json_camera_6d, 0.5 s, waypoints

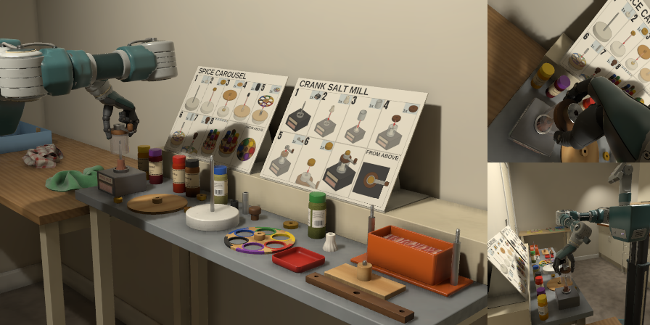R -372 -88 1968, 1 97 24, 75 -16 64, 50, tips 15 11 125, 24 75 126, 7 76 125, -9 41 58, -21 40 53. Camera 569, 0 -97 -24
{"arm": {"position": [-0.372, -0.088, 1.968], "rotation": [-0.658, -0.174, 0.733, 0.753, -0.160, 0.638], "gripper": 0.050, "thumb": [0.015, 0.011, 0.125], "index": [0.024, 0.075, 0.126], "middle": [0.007, 0.076, 0.125], "ring": [-0.009, 0.041, 0.058], "little": [-0.021, 0.040, 0.053]}}

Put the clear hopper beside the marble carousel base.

{"arm": {"position": [-0.371, -0.138, 1.956], "rotation": [-0.658, -0.172, 0.733, 0.753, -0.158, 0.639], "gripper": 0.035, "thumb": [0.016, 0.034, 0.122], "index": [0.023, 0.063, 0.124], "middle": [0.006, 0.064, 0.122], "ring": [-0.010, 0.042, 0.056], "little": [-0.021, 0.041, 0.051]}}
